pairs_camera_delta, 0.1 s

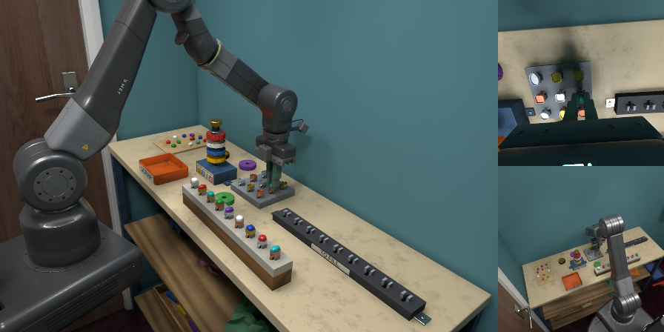R 65 44 1041, -3 90 44, 60 36 -71, 10. Base. Camera 541, 3 -90 -43

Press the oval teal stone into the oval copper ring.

position x=+0 y=+2 z=+1 grip=-10 | base forward=+0 left=+0 turn_left=+0.0
